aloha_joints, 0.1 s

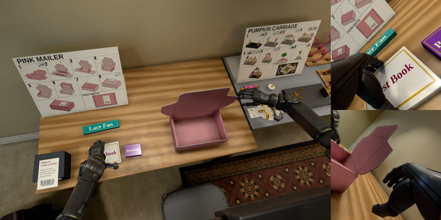R joints 22 41 -35 61 141 -57 -108, 529 -218 108, 31 58 -76, 36 67 65, 48, tips 13 9 105, 18 70 105, 3 70 105, -11 70 102, -23 71 92. L joints 0 68 -39 88 32 -20 43, 419 467 11, 1 0 -100, -100 -3 -1, 81, tips 13 21 98, 17 -94 102, 4 -91 104, -10 -90 101, -24 -85 87. Torso joints 808. Base. Camera 176 286 925, 41 -14 -90, -20 -98 6
[-0.001, 1.186, -0.673, 1.529, 0.561, -0.353, 0.743, 1.00, 0.013, 0.021, 0.098, 0.017, -0.094, 0.102, 0.004, -0.091, 0.104, -0.010, -0.090, 0.101, -0.024, -0.085, 0.087, 0.393, 0.719, -0.607, 1.061, 2.462, -0.991, -1.883, 0.59, 0.013, 0.009, 0.105, 0.018, 0.070, 0.105, 0.003, 0.070, 0.105, -0.011, 0.070, 0.102, -0.023, 0.071, 0.092, 0.808, 0.000, 0.000, 0.000]

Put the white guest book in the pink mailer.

[0.004, 1.185, -0.680, 1.526, 0.569, -0.354, 0.737, 1.00, 0.013, -0.004, 0.105, 0.017, -0.080, 0.107, 0.004, -0.087, 0.104, -0.010, -0.087, 0.102, -0.024, -0.085, 0.088, 0.393, 0.719, -0.608, 1.062, 2.461, -0.989, -1.881, 0.59, 0.013, 0.009, 0.105, 0.018, 0.070, 0.105, 0.003, 0.070, 0.106, -0.011, 0.070, 0.102, -0.023, 0.071, 0.092, 0.808, 0.000, 0.000, 0.000]
